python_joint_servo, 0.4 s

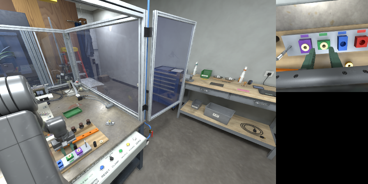R joints 4 37 94 0 49 -4, 513 -99 90, 0 0 -100, -1 100 0, 32. Torso joints 432. Base. Camera -106 -68 707, 61 -67 -42, -74 -67 0
arm.servo_j([0.072, 0.639, 1.643, -0.003, 0.855, -0.076])
arm.gripper.move(0.032)
torso.move(0.432)
base.move(0.000, 0.000, 0.000)

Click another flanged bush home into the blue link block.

arm.servo_j([0.246, 0.607, 1.578, -0.001, 0.954, -0.250])
